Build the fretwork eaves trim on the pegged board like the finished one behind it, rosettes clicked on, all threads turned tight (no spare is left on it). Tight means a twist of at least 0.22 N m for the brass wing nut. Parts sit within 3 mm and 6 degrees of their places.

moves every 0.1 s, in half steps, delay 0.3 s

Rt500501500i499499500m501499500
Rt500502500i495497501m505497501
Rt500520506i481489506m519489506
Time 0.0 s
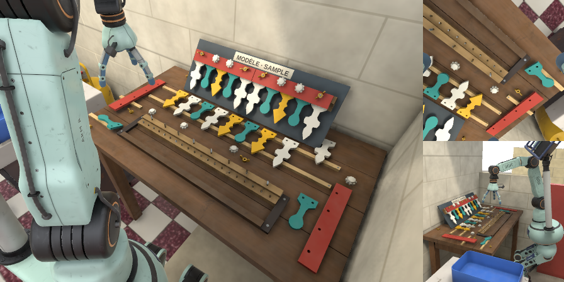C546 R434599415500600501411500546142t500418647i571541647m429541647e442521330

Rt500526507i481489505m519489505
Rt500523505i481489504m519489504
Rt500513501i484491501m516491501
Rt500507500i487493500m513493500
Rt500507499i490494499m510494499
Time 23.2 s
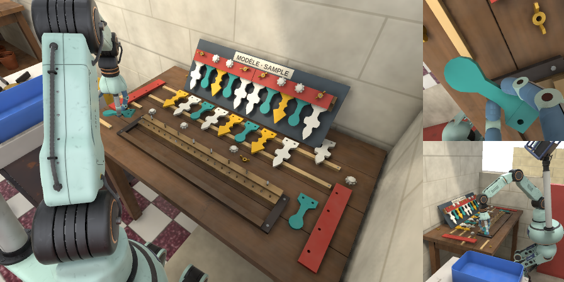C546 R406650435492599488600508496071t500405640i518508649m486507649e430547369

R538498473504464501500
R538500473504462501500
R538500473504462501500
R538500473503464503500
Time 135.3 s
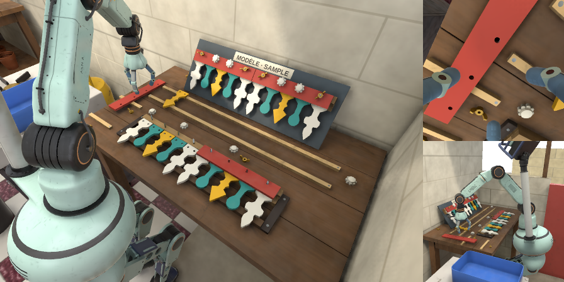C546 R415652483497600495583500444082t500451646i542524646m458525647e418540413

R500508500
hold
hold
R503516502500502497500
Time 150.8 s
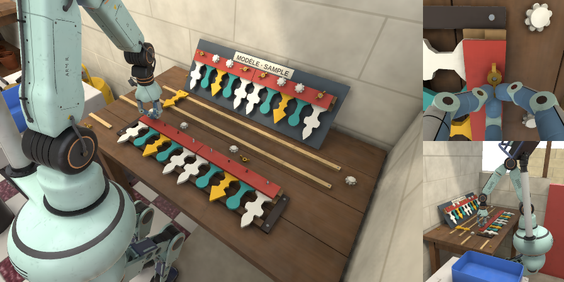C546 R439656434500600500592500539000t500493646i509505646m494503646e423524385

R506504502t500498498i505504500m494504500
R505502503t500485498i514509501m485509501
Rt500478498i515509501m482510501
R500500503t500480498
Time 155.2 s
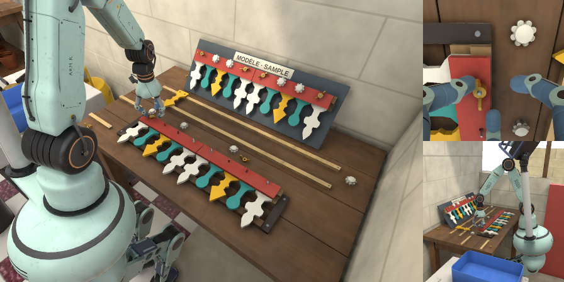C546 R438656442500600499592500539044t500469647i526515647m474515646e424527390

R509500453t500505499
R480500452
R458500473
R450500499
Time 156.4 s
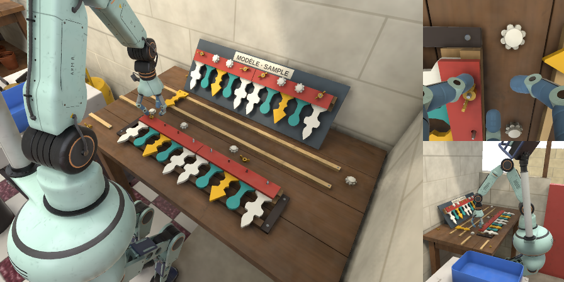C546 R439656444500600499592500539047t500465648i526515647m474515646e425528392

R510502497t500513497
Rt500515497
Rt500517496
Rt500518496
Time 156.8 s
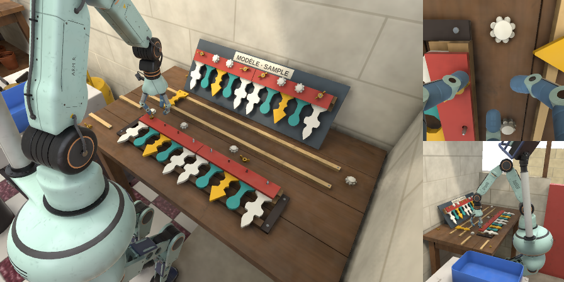C546 R443656445500600500592500538050t500460648i526515647m474515646e426528392

Rt500519495
Rt500520495
Rt500520494
R508500499t500521494
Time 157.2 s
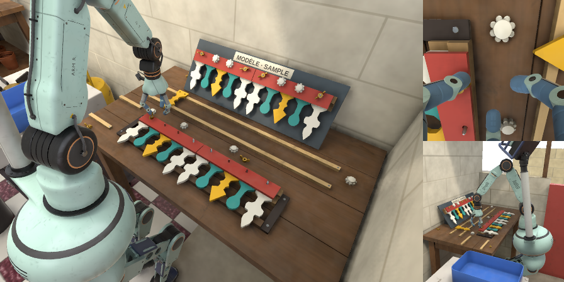C546 R443656445500600500593501538049t500463648i526515647m474515646e426528392

hold
Rt500521493
Rt500521493
R508500499t500522492
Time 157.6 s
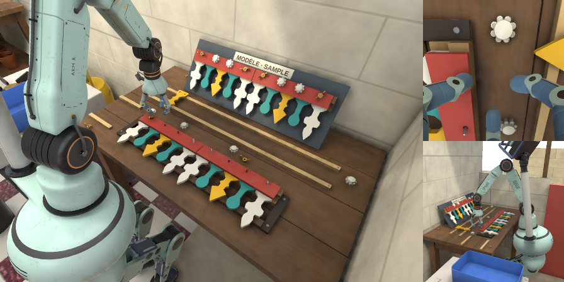C546 R442656445500600499593501538047t500465648i526515647m474515646e426528392

R503498500t500522492
R496496499t500522492
R493486500t500521492
R494476501
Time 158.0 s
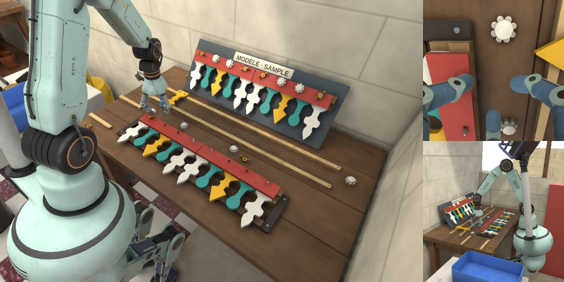C546 R442656445500600499593501538046t500467647i526515647m474515646e426528392

R497474500t500513494
R498480499t500498501
R498488499t500485506
Rt500484506
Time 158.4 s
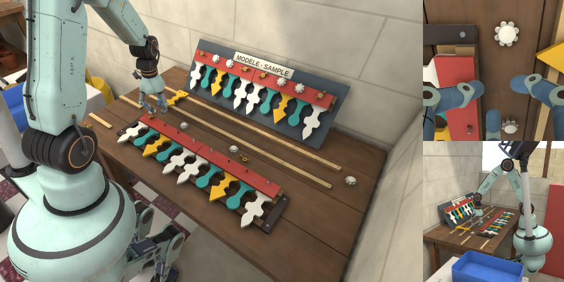C546 R440654445500600500592500538035t500483642i526515647m474515646e424527390

Rt500489503
Rt500495501
R497500500t500503501i496497500m505497500
R490492498t500509500m508495500
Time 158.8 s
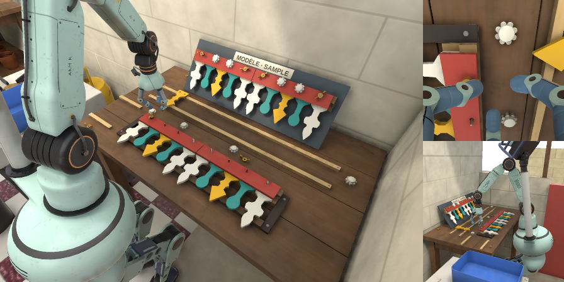C546 R440651445500600500592500539040t500475645i526515647m474515646e424526388

R476486496500498500500t500504500i496498500m504498500
R444490490500496500500t500505500i495498500m504498500
R411496484500494500500i496498500m503499500
R387500477500490500500t500502499i497498499m503498499
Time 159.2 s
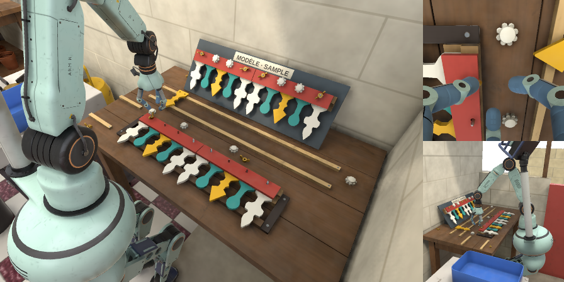C546 R439650444500600500592500539036t500475647i523513647m478513647e423525387

R374500475500490500500t500509497i489493495m512493495
R365500473500490500500t500503499i496497498m504498498
R365500473499490502500t500507497i491495496m508495496
R368500473499490502500t500496502i504503503m494503503
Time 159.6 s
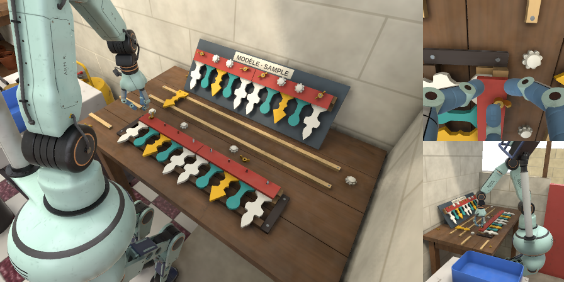C546 R422649441501600500590499543026t500480646i519511646m482510646e418523383

R374504475499490502500t500495502m494503503
R391522477500492503500
R418540484499494504500
R454544492
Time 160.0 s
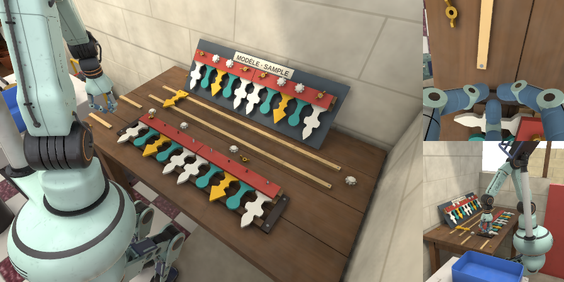C546 R393649436502600500587499550011t500485644i512507643m489506643e412522382

R482538497
R497524498
hold
hold
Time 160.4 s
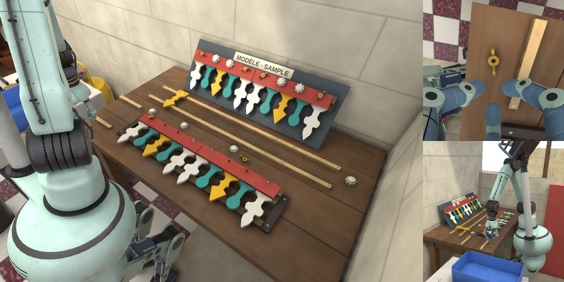C546 R374656432501600500584499554024t500480646i517510647m483510646e404524390

hold
R499514504500494500500
R500526507501490498500
R501530506
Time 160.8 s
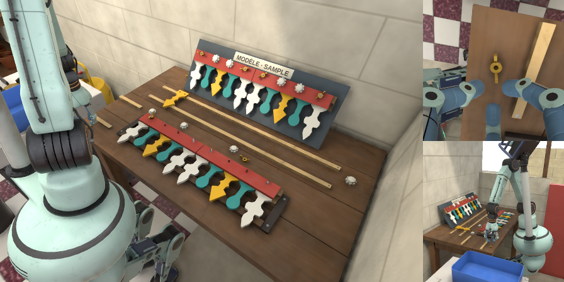C546 R374659432500600500584500554024t500480646i517510647m483510646e403526392

R500528503502498501500
R500518500
hold
hold
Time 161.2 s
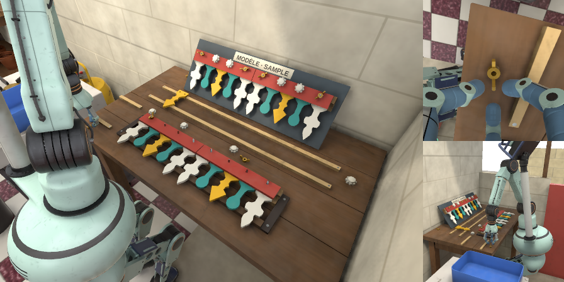C546 R374663433501600500582499558024t500480646i517510647m483510646e401528396

hold
Rt500505500i496497500m504498500
hold
Rt500505500i495497500m504498500
Rt500505500i495497500m504498500
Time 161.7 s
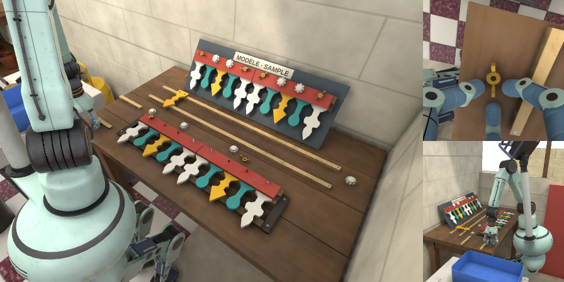C546 R374666433500600500582500558024t500480646i517510647m483510646e401529398

Rt500505500i495497500m504498500
Rt500505500i495497500m504498500
Rt500505500i495497500m504498500
Rt500503500i499499499m504498500
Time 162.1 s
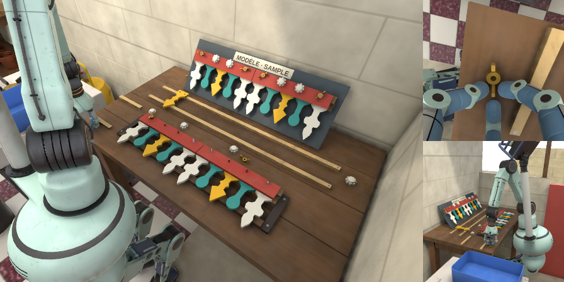C546 R374666433500600500582500558011t500487647i511506647m488507647e401529398

Rt500499500m504497500
Rm504497500
Rt500503499i496497499m502499499
Rt500508497i492496497m505498497
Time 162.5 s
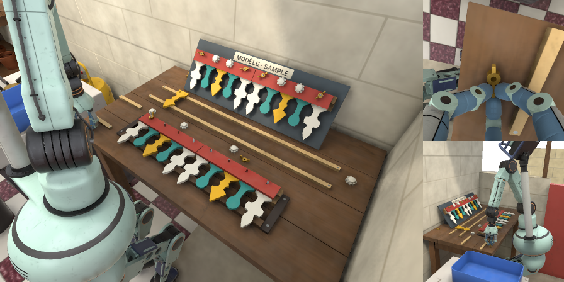C546 R374666433500600500582500558004t500491647i508505648m491505647e401529398

Rt500509496i490495495m506497495
hold
R500492500i492493495m506496496
R502478501i492493495
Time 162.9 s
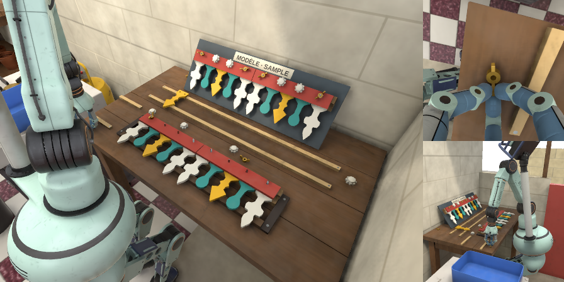C546 R374666433500600500582500558002t500491647i508505647m494504647e401529398

R509454501
R522432501t500507496
R543428501i492492494
R568440501498498499500t500508496i491492494m507496496
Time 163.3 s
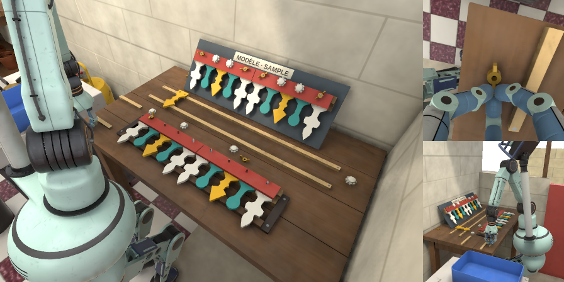C546 R374663433500600501581500558000t500492647i507505647m494503646e401528396

R587464502t500509496i490491493m508495495
R598484503
R604496502500500500500t500509495
R604500502
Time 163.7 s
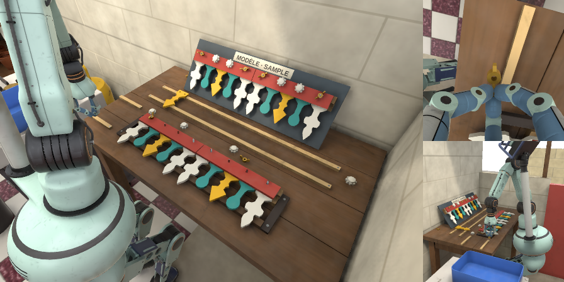C546 R383649433500600500581500558000t500492646i507505647m494503646e409521382

R606500499501498498500
R605500493
R601502485
R604502478
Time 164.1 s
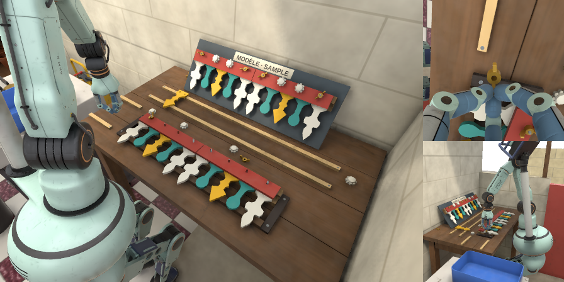C546 R405647433499600500581500559000t500492646i507505647m494503646e415520376

R603500472500498497500
R600500465
R595502459
R592502452
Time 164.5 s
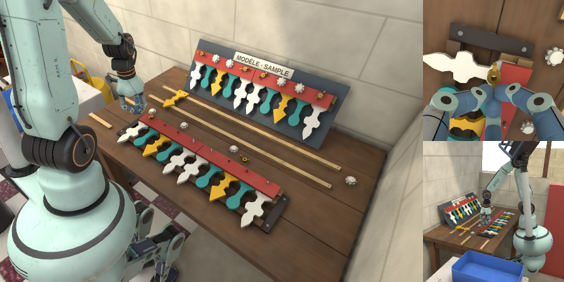C546 R428647430499600501580500559000t500492646i507505647m494503645e418520374

R590500448498498499500i490490493
R588500445
R587502442
R587502439
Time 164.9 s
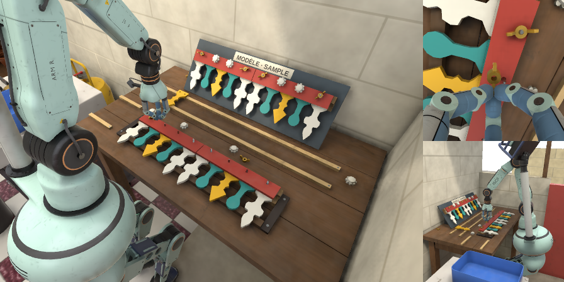C546 R449647421500600501580500560000t500492646i507505647m494503645e420519372

R583502441
R578502445
R563506456500498497500
R538514473
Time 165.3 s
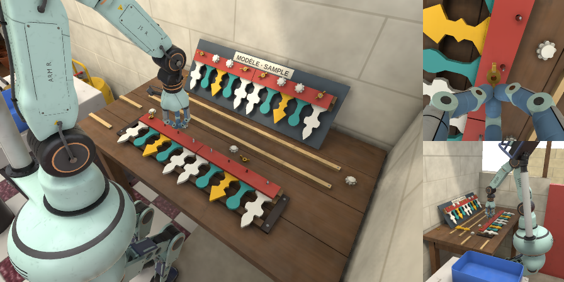C546 R468647408499600501579500561000t500492646i507505647m494503645e424520371

R518514488i490490493m507496496
hold
R501502498
hold
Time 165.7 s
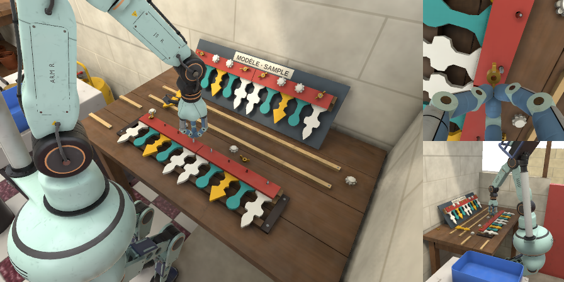C546 R481648399500600501579500562000t500492646i507505647m494503645e429522372

hold
R500506510
R501512520499500502500
R500514517
R501514508
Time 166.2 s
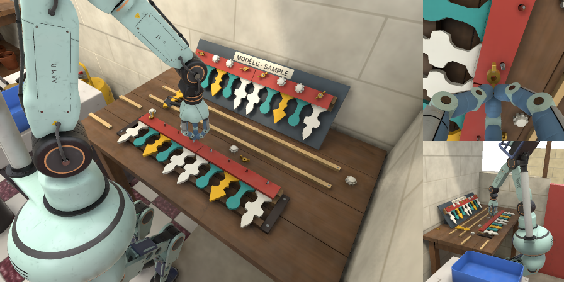C546 R482649398501600500579499562000t500492646i507504647m494503645e430522373

R502516501
R500516500
R500516500i490489492m506497496
R497516500
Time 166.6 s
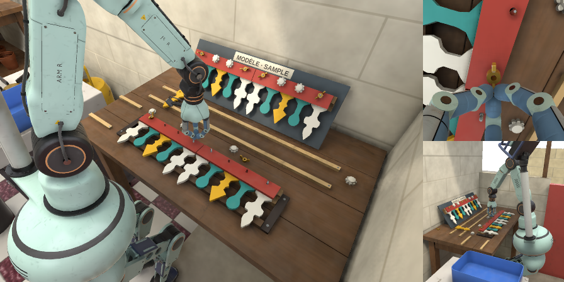C546 R482652402500600500579500562000t500492646i507504647m494503645e434524375

hold
hold
R496508502
hold
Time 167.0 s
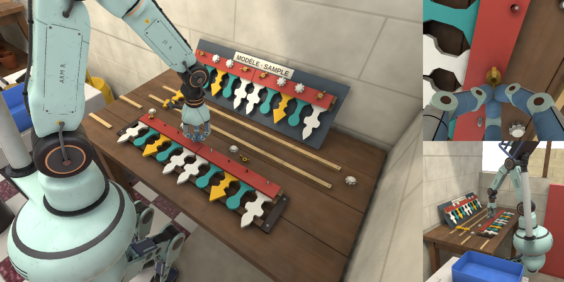C546 R482654401500600500579500562000t500492646i506505646m493504646e435524376

R496506502
R493498503i493488494m509496496
R495488504
R496478502
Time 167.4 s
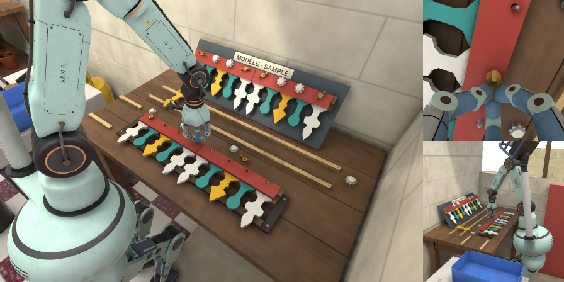C546 R482655401500600500579500562000t500492646i506505646m493504646e435525376

R500468503
R503470510
R507480517t500510495i491489493m506496496
R506498519
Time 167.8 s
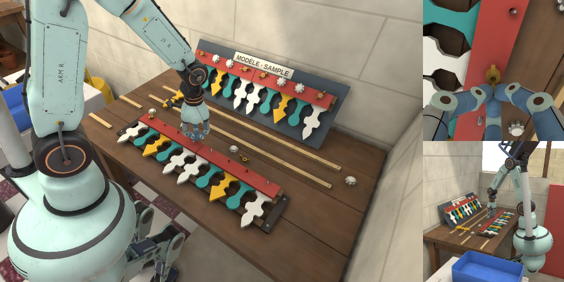C546 R482652402500600500579500562000t500491646i507504647m495503646e433524375

R505510513
R503510507500502500500
hold
hold
